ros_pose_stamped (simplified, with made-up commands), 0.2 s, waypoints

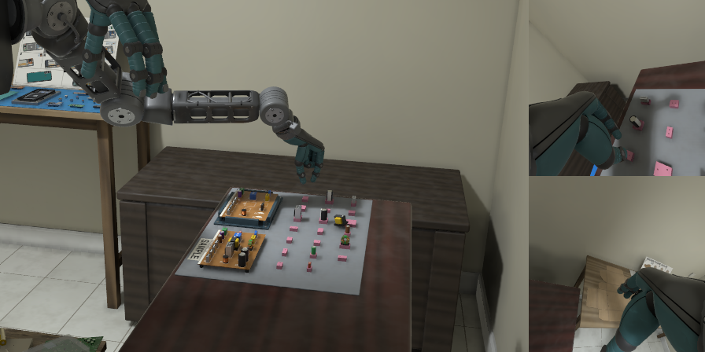R 632 -71 507, 0 0 -100, 100 0 0, 96, tips 15 -12 123, 21 106 124, 4 106 125, -13 107 122. L 298 811 61, 1 -2 -100, -27 -96 1, 7, tips 14 -31 124, 16 -62 126, 7 -44 71, -10 -41 63. Base. Camera 1262 -611 682, -58 74 -34, 78 62 2
right_pose: {position: {x: 0.6325, y: -0.0712, z: 0.5067}, orientation: {x: 0.707, y: 0.707, z: 0.000, w: 0.001}}
right_gripper: {position: 0.0960}
right_thumb: {thumb_x: 0.0150, thumb_y: -0.0120, thumb_z: 0.1231}
right_index: {index_x: 0.0211, index_y: 0.1056, index_z: 0.1242}
right_middle: {middle_x: 0.0040, middle_y: 0.1063, middle_z: 0.1253}
right_ring: {ring_x: -0.0125, ring_y: 0.1067, ring_z: 0.1216}
left_pose: {position: {x: 0.2976, y: 0.8105, z: 0.0613}, orientation: {x: 0.991, y: -0.134, z: 0.008, w: 0.007}}
left_gripper: {position: 0.0069}
left_thumb: {thumb_x: 0.0142, thumb_y: -0.0310, thumb_z: 0.1242}
left_index: {index_x: 0.0156, index_y: -0.0616, index_z: 0.1262}
left_middle: {middle_x: 0.0065, middle_y: -0.0442, middle_z: 0.0705}
left_ring: {ring_x: -0.0101, ring_y: -0.0411, ring_z: 0.0630}
base: {forward: 0.0000, left: 0.0000, turn_left: 0.000}

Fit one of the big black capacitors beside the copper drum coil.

right_pose: {position: {x: 0.6324, y: -0.0711, z: 0.5063}, orientation: {x: 0.707, y: 0.707, z: 0.000, w: 0.000}}
right_thumb: {thumb_x: 0.0149, thumb_y: -0.0120, thumb_z: 0.1231}
left_pose: {position: {x: 0.3272, y: 0.8352, z: 0.0576}, orientation: {x: 0.999, y: -0.046, z: 0.002, w: 0.001}}
left_gripper: {position: 0.0128}
left_thumb: {thumb_x: 0.0142, thumb_y: -0.0268, thumb_z: 0.1245}
left_index: {index_x: 0.0153, index_y: -0.0669, index_z: 0.1258}
left_middle: {middle_x: 0.0065, middle_y: -0.0441, middle_z: 0.0725}
left_ring: {ring_x: -0.0101, ring_y: -0.0408, ring_z: 0.0652}
base: {forward: -0.0003, left: 0.0006, turn_left: 0.001}
